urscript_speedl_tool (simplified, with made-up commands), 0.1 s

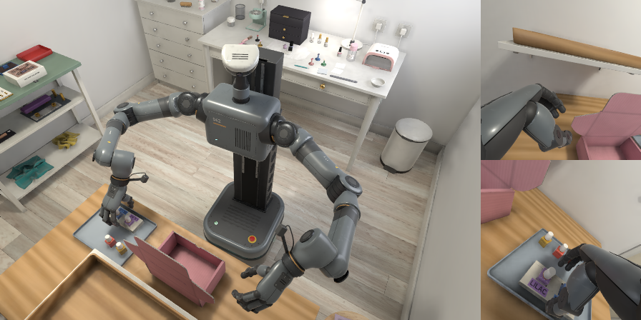R -447 990 630, 2 100 4, -51 4 -86, 69, tips 17 5 124, 27 90 125, 6 93 124, -16 90 121. L 3 808 297, -70 67 24, 32 -1 95, 35, tips 17 -21 123, 26 -73 124, 6 -72 124, -15 -73 121. Base. Camera 1047, 0 74 68, 100 0 0

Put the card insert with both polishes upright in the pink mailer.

right: speedl(in_tool([0.000, 0.002, 0.064, 0.00, 0.00, 0.00]), a=5)
right: rq_move(83)
right: set_thumb([0.000, 0.000, 0.000])
right: set_index([0.000, -0.012, 0.000])
right: set_middle([0.000, -0.020, 0.001])
right: set_ring([0.001, -0.029, 0.000])
left: speedl(in_tool([0.000, 0.000, 0.000, 0.00, 0.00, 0.00]), a=5)
left: rq_move(160)
left: set_thumb([0.000, 0.000, 0.000])
left: set_index([0.000, 0.000, 0.000])
left: set_middle([0.000, 0.000, 0.000])
left: set_ring([0.000, 0.000, 0.000])
set_base([0.000, 0.000, 0.00])
